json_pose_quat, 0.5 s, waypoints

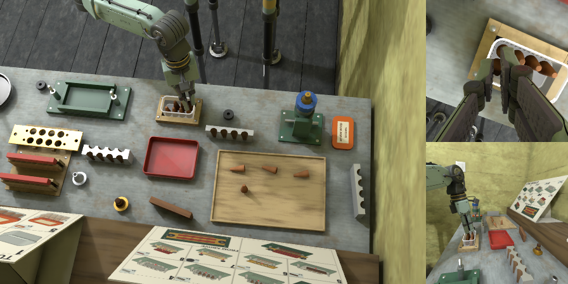R 592 -9 63, 21 10 -97, 44 -90 0, 7. Camera 1135 264 1130, -37 -15 -92, -21 97 -8
{"arm": {"position": [0.592, -0.009, 0.063], "rotation": [0.026, -0.968, -0.223, -0.113], "gripper": 0.007}}

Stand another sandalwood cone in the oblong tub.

{"arm": {"position": [0.592, -0.010, 0.067], "gripper": 0.011}}
